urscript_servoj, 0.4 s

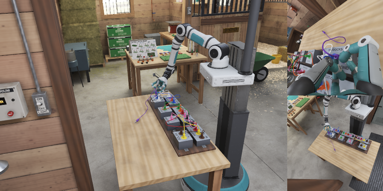R joints 52 62 100 -108 -62 -151, 508 -228 116, 58 62 -54, -48 -27 -83, 28, tips 0 28 100, 26 -8 108, 16 12 148, -9 16 147, -26 -8 108. Torso joints 882. Base. Camera 620 1524 891, 0 -91 -42, -100 2 -5
servoj([0.9018, 1.0878, 1.7537, -1.8933, -1.0762, -2.6367])
rq_move(210)
set_thumb([0.000, 0.028, 0.100])
set_index([0.026, -0.008, 0.108])
set_middle([0.016, 0.012, 0.148])
set_ring([-0.009, 0.016, 0.147])
set_little([-0.026, -0.008, 0.108])
set_torso([0.882])
set_base([0.000, 0.000, 0.0000])

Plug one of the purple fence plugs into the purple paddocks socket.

rq_move(192)
set_thumb([0.000, 0.028, 0.099])
set_index([0.026, -0.008, 0.109])
set_middle([0.020, 0.020, 0.148])
set_ring([-0.015, 0.023, 0.146])
set_little([-0.026, -0.008, 0.109])
